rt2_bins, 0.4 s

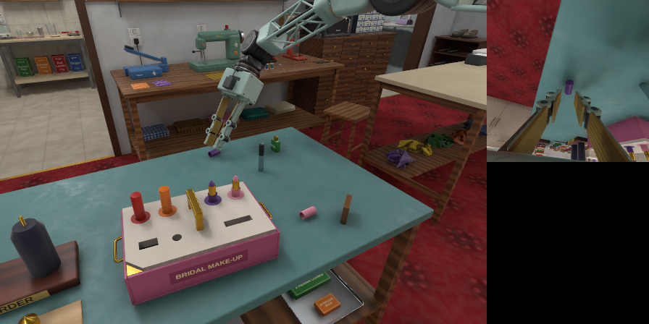R 1039 415 53, -17 57 -80, -96 -28 0, 34. Camera 228 739 478, 76 -41 -50, -47 -88 0

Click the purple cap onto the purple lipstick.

0 128 128 112 128 128 128 206
